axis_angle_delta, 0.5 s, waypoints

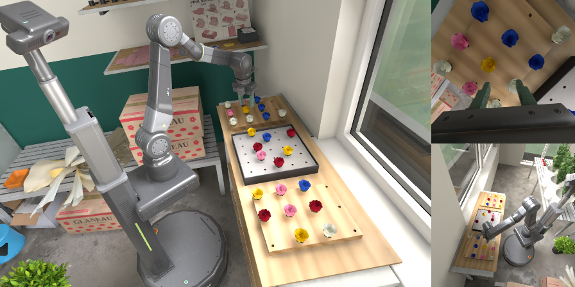R 565 -34 129, 11 2 -99, 26 -97 1, 52. Base. Camera -156 -852 751, 41 67 -62, 79 -60 -12

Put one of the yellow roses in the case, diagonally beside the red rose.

position: 2.9 4.4 -2.3; rotation: 0.79 -0.59 0.15 0.4
base: 0.0 0.0 0.0
